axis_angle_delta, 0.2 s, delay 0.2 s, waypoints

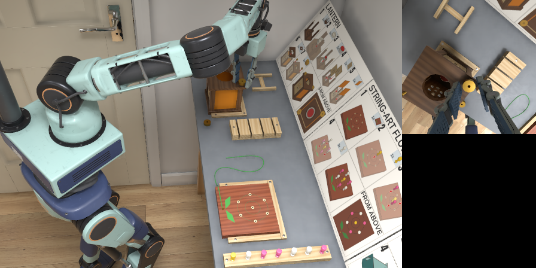R 553 -142 152, 0 0 -100, 20 -98 0, 34. Base. Camera -308 -749 1061, 49 44 -75, 69 -72 3

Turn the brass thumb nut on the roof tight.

position: 0.0 0.0 0.0; rotation: 0.17 0.06 -0.98 0.2; gripper: 2.0
base: -0.1 0.0 0.0
